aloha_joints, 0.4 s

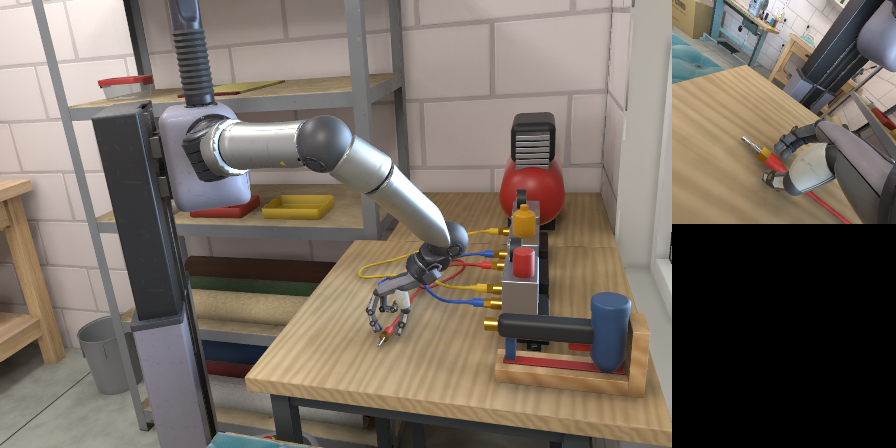R joints 107 52 26 82 135 82 43, 340 -340 18, -19 -18 -96, -81 59 5, 27, tips 12 20 105, 20 59 105, 5 59 105, -8 34 55. Torso joints 805. Base. Camera 118 -1261 558, 15 93 -33, 98 -19 -10
[1.866, 0.915, 0.445, 1.430, 2.349, 1.424, 0.759, 0.33, 0.012, 0.020, 0.105, 0.020, 0.059, 0.105, 0.005, 0.059, 0.105, -0.008, 0.034, 0.055, 0.805, 0.000, 0.000, 0.000]

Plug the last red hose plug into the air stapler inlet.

[1.848, 0.912, 0.448, 1.419, 2.349, 1.412, 0.751, 0.33, 0.012, 0.020, 0.105, 0.020, 0.059, 0.105, 0.005, 0.059, 0.105, -0.008, 0.033, 0.055, 0.805, 0.000, 0.000, 0.000]
